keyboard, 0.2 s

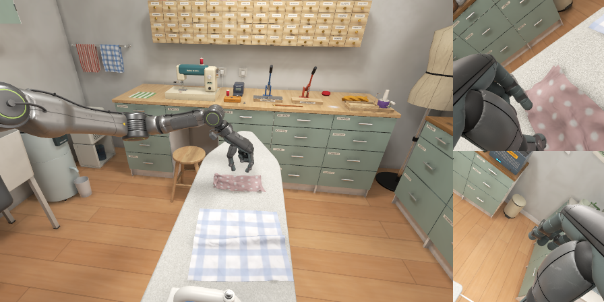R 52 -98 209, 0 100 0, 99 0 -14, 114, tips 18 -13 147, 25 124 148, 5 125 149, -15 125 145, -33 123 122. L 64 531 814, -1 100 -1, -99 -1 14, 23, tips 18 -27 148, 18 -84 149, 8 -52 88, -12 -48 79, -26 -46 71. Camera 1469, 0 48 88, 100 -1 0

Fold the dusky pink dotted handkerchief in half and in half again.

L> d29 f5 s13
